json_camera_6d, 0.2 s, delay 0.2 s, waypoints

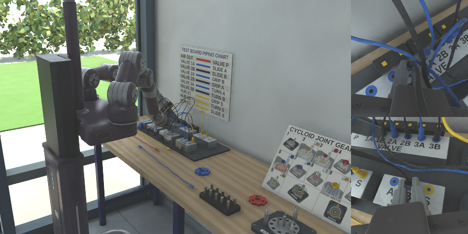R -25 69 2024, 40 39 83, 85 18 -49, 12. L 4 15 2194, 65 75 16, -13 31 -94, 12. Base. Camera 1517, 1 -95 -31
{"right": {"position": [-0.025, 0.069, 2.024], "rotation": [0.340, -0.903, 0.262, 0.851, 0.177, -0.495], "gripper": 0.012}, "left": {"position": [0.004, 0.015, 2.194], "rotation": [0.750, -0.588, -0.303, -0.135, 0.312, -0.940], "gripper": 0.012}, "base": [0.000, 0.000, 0.000]}

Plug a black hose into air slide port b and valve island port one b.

{"right": {"position": [-0.026, 0.078, 2.026], "rotation": [0.360, -0.886, 0.293, 0.851, 0.183, -0.491], "gripper": 0.000}, "left": {"position": [0.003, 0.023, 2.196], "rotation": [0.771, -0.566, -0.291, -0.133, 0.304, -0.943], "gripper": 0.000}, "base": [0.000, 0.001, 0.000]}
